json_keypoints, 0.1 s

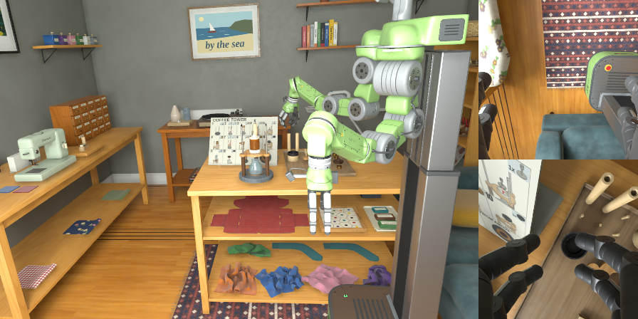R 426 -670 235, 20 -30 -93, -83 -55 0, 34, tips 18 -25 147, 18 25 147, -18 25 147, -18 -25 147. L 325 475 218, 1 0 -100, 0 -100 0, 126, tips 18 74 147, 18 -74 147, -18 -74 147, -18 74 147. Base. Camera 393 1386 685, 15 -94 -31, -99 -14 -5
{"right": {"points": [401.7, -633.2, 346.8, 448.6, -654.9, 235.2, 403.8, -684.6, 235.1], "thumb": [18.4, -24.9, 146.8], "index": [18.4, 24.8, 146.7], "middle": [-18.4, 25.0, 146.8], "ring": [-18.4, -24.8, 146.8]}, "left": {"points": [324.4, 474.9, 338.4, 325.2, 402.2, 218.2, 325.1, 548.3, 218.7], "thumb": [18.4, 74.0, 146.6], "index": [18.4, -74.1, 146.5], "middle": [-18.4, -74.1, 146.5], "ring": [-18.4, 74.1, 146.5]}, "base": [0.0, 0.0, 0.000]}

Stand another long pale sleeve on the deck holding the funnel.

{"right": {"points": [374.9, -677.4, 323.3, 422.3, -699.9, 212.0, 377.1, -729.8, 212.0], "thumb": [18.4, -25.0, 146.8], "index": [18.4, 24.5, 146.7], "middle": [-18.4, 24.9, 146.9], "ring": [-18.4, -25.1, 146.9]}, "left": {"points": [324.6, 474.9, 338.4, 325.3, 402.3, 218.1, 325.2, 548.4, 218.7]}}
